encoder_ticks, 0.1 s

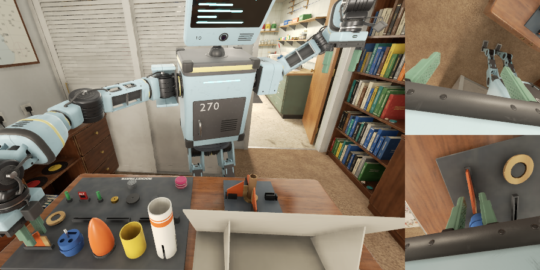R joints 101 60 -108 42 -76 77 85, 489 -648 63, 0 0 -100, -97 24 0, 24. L joints 3 118 42 106 -53 109 -145, 317 392 421, 0 0 -100, 0 -100 0, 110. Torso joints 500. Base. Camera 910 -275 521, -87 20 -45, 23 97 -2
3202,2725,816,2530,1182,2929,3019,24,2080,3394,2526,3249,1450,3286,397,110,500,0,0,2048

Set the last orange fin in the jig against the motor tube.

3202,2725,816,2530,1182,2929,3019,0,2080,3394,2526,3249,1450,3286,397,110,500,0,0,2048
